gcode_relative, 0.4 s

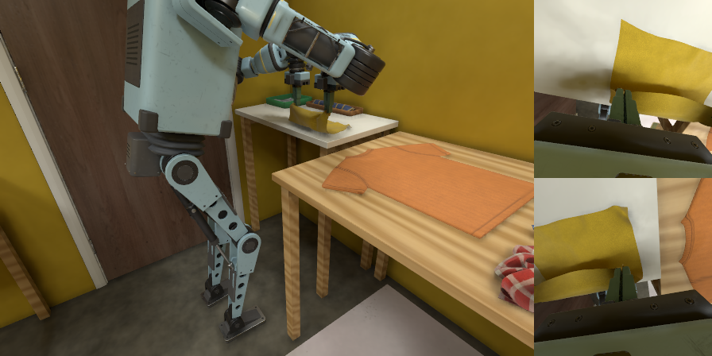R 445 -140 885, -1 0 -100, -1 -100 0, 2. L 450 51 884, -1 0 -100, -2 -100 0, 2. Base. Camera -293 -889 1127, 46 77 -44, 84 -54 -6

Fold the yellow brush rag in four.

T1 G91 G1 X43.4 Y4.0 Z-10.5 A0.0 B0.0 C0.0 S0.0
T2 G91 G1 X45.3 Y5.4 Z-10.6 A0.0 B0.0 C0.0 S0.0
